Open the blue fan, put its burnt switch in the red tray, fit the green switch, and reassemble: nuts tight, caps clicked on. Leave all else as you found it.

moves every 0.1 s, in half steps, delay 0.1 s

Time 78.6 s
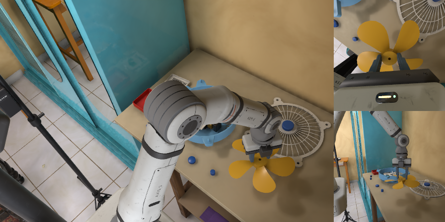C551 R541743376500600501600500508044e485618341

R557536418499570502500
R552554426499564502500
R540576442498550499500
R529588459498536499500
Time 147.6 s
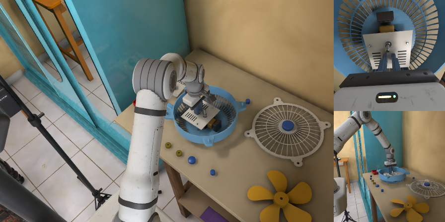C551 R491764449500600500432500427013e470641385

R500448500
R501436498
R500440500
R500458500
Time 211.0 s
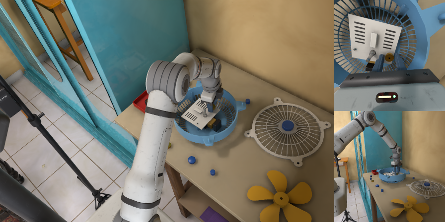C551 R506763453500600500532500595032e477645387

R499500502501388498500
R500498500500388500500
R501500498498400499500
R500500500501418498500
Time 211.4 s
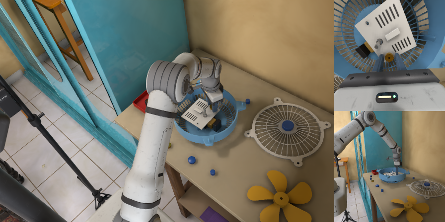C551 R506763453500600500454500589032e477645387

R499500502501452498500
R500498500500482500500
hold
R501500498500502500468
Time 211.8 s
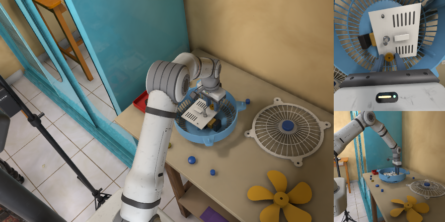C551 R506763453500600500430500571032e477645387

hold
R500500500500500500500
hold
hold
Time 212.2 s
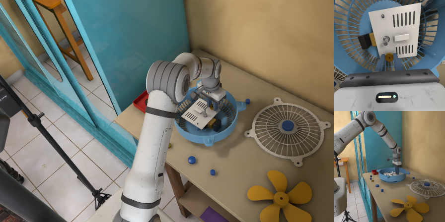C551 R507763453500600500430500572022e477645387

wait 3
R497500501
hold
hold
R497500501500532500500
R498500499500564500500
R498500499499588502500
R498500499501602503500
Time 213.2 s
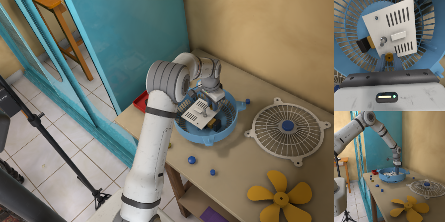C551 R506763453500600500447500585022e477645387

R497500501501610503500
R497500501501610503500
R497500501502608501500
R499500502502608501500
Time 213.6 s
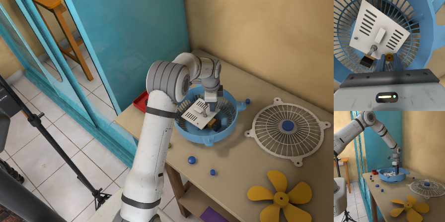C551 R506763453500600500521500598022e477645387

R499500502501610503500
R500500500501610503500
R500500500502610501500
R500500500502610501500
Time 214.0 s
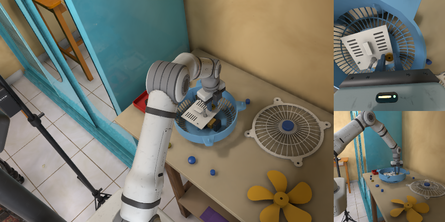C551 R506763453500600500584500554022e477646387

R500500500502610501500
R500500500502610501500
R500500500501608503500
R500500500501608503500
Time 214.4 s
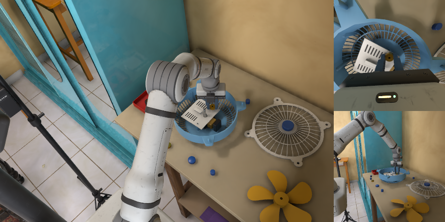C551 R506763453501600500597499478022e477645387

R500500500502610501500
R500500500502610501500
R500500500502610501500
R500500500502610501500
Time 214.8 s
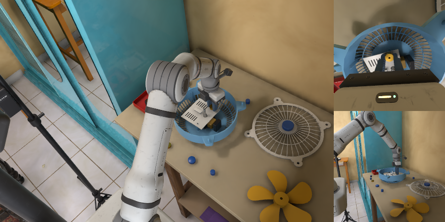C551 R506763453501600500553499415022e477646387

R500500500502610501500
R500500500502608501500
R500500500503608502500
R500500500503610502500
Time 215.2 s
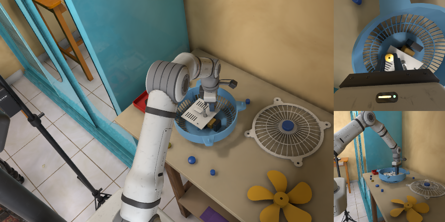C551 R506763453500600499476499403022e477646387

R500500500502610501500
R500500500500608500500
R500500500502602501500
R500500500502592501500
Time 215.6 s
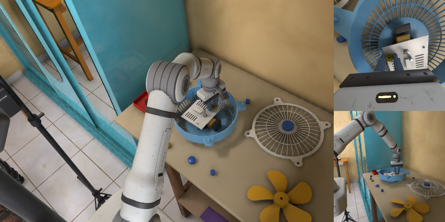C551 R506763453500600500414500449022e477646387

R500500500500570500500
R500500500500546500510
R500500500500522500500
hold
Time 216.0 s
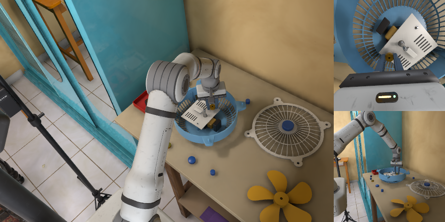C551 R506763453500600500400500498022e477646387

hold
hold
hold
R500500500500470500500
R500500500500440500500
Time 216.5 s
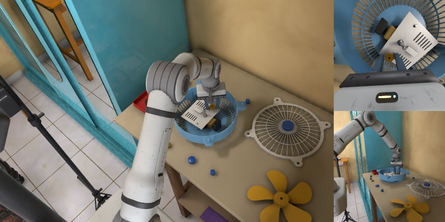C551 R506763453500600500400500501032e477646387

R500500500500416500500
R500500500500402500500
R498500499500396500500
R498498499500396500500
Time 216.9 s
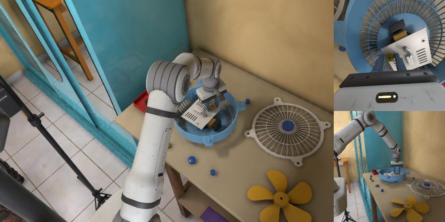C551 R506763453500600500414500448032e477646387

R500498500501396498500
R500500500501396498500
R501500498498396499500
R500500500498396499500
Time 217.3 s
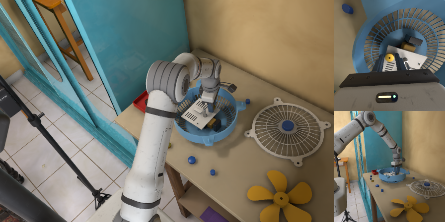C551 R506763453500600501473501404032e477645387

R500500500500394500500
R500500500500394500500
R500498500501396498500
R500498500501396498500
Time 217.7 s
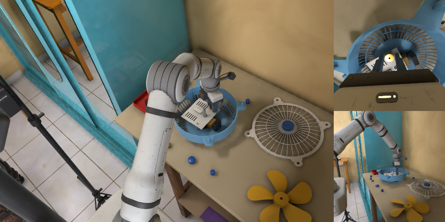C551 R506763453500600500548500412032e477646387

R498500499500396500500
R500500500498396499500
R500500500499396497500
R500498500501394498500
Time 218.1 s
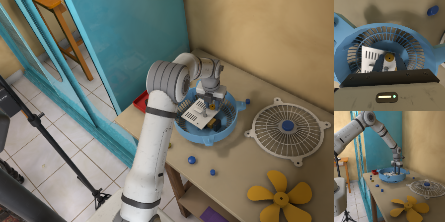C551 R506763453500600500595500469032e477646387

R501498498500394500500
R501500498500396500500
R500500500500396500500
R498500499501396498500
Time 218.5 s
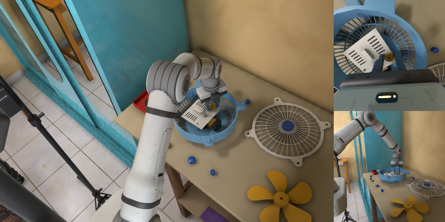C551 R506763453500600500590500543032e477646387

R500500500501396498500
R500500500499398497500
R500500500499408497500
R498498499500424500500
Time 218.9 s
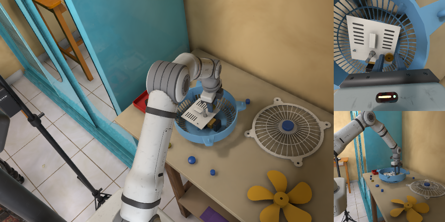C551 R506763453500600500537500593032e477646387

R500498500500456500500
R500500500500484500500
R500500500
R500500500500500500468
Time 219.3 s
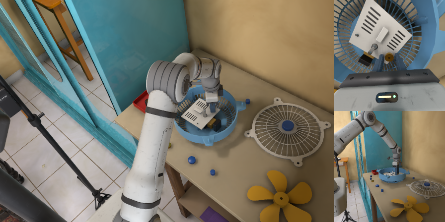C551 R506763453500600500501500600032e477646387

hold
hold
hold
hold
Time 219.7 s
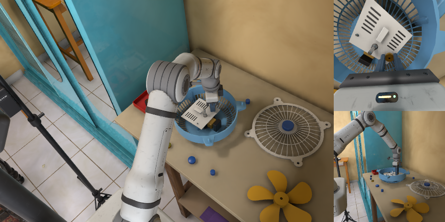C551 R506763453500600500501500600023e477646387

hold
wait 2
R500500500500532500500
R500500500500564500500
R500500500500588500500
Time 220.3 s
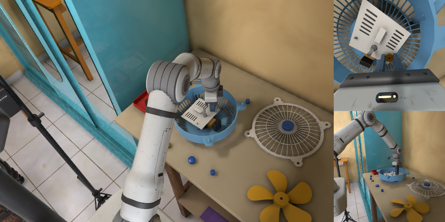C551 R506763453500600500516500599022e477646387

R500502500502602501500
R500502500502610501500
R500502500501610503500
R500504500501610503500
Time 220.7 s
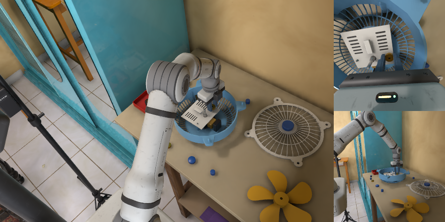C551 R506763453500600500578500562022e477646387

R500504500501610503500
R500504500499610502500
R500506500499610502500
R500506500501610503500
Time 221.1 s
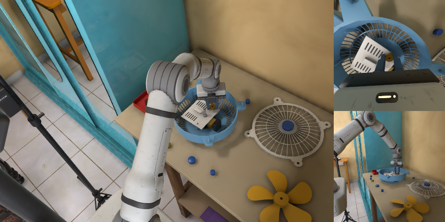C551 R506763453500600500599500487022e477646387

R500506500501610503500
R500508500501604503500
R500508500502594501500
R500508500502570501500
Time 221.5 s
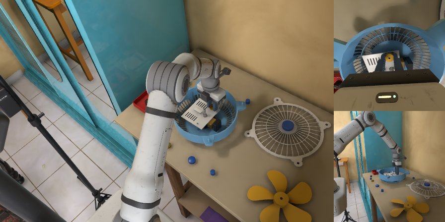C551 R506763453500600500563500422022e477646387

R500508500501546503500
R500508500499524502500
R500508500500510500500
hold
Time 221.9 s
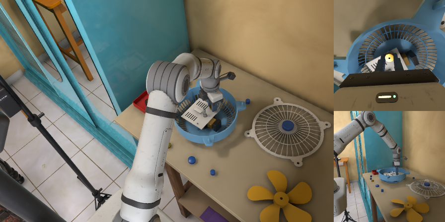C551 R506763453500600500539500408022e477646387

hold
R500504500
R500500500500502500515
hold
hold
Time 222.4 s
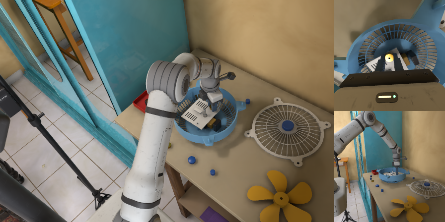C551 R506763453500600500538500408022e477646387

R500498500
R500498500
hold
R500498500
R500488500
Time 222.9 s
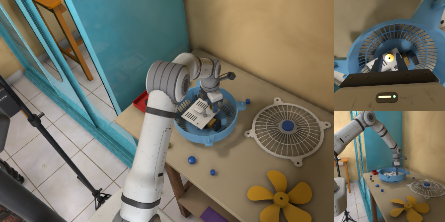C551 R506763453500600500538500407037e477646387

R500472500
R500448500
R498432499500498500500
R493438493500486500500
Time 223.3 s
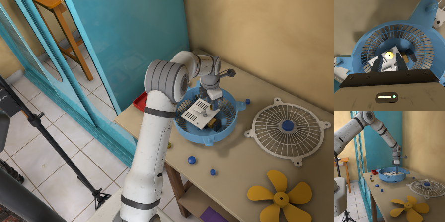C551 R506758453500600500538500407037e476643385

R485454486500468500500
R475472480500446500500
R465482474500426500500
R459492471500416500500
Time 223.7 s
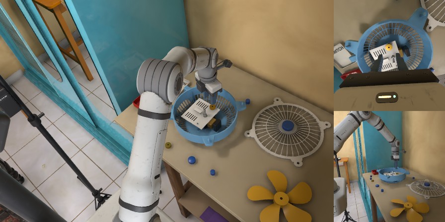C551 R503747451500600500557500418037e473636379

R458494470500412500500
R459498468498412499500
R459500468498412499500
R459500468500410500500
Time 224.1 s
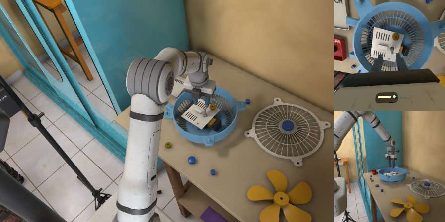C551 R495746444500600500595500467037e469631375

R459500468500410500500
R459500468500412500500
R458500470500412500500
R457500467498410499500
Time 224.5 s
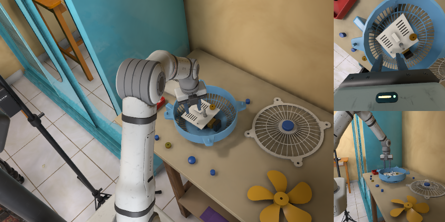C551 R486746438500600500595500531037e464626371

R459498468499410497500
R459500468501410498500
R459500468500412500500
R459500468500412500500
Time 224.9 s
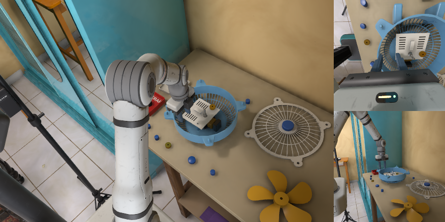C551 R477746431500600500556499583037e460622366

R458498470500412500500
R458502470500410500500
R459506468498410499500
R459516468498410499500
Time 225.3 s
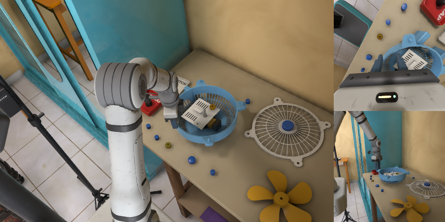C551 R468746425500600501495499600037e455619362

R458526470500414500500
R465546474500426500500
R473560479500442500500
R486556489500466500500
